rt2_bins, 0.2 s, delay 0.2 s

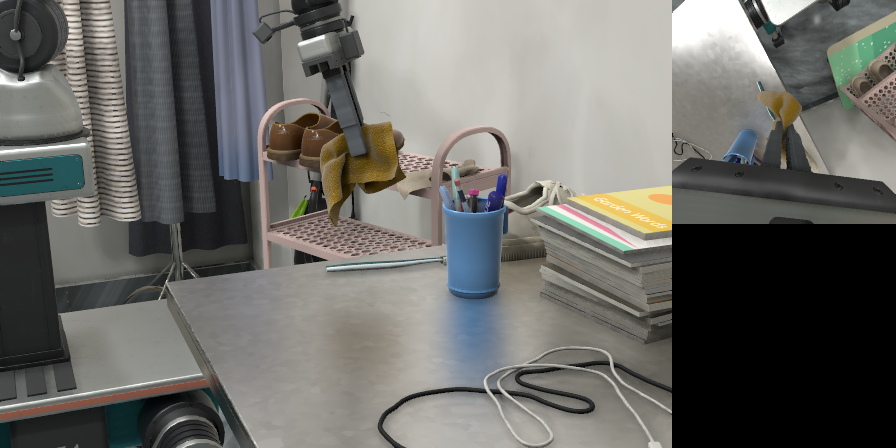R 457 -216 918, 23 -17 -96, 58 81 0, 8. Camera -31 -1560 1212, 30 91 -28, 95 -32 -3

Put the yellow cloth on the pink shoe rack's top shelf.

0 147 162 130 131 133 143 246
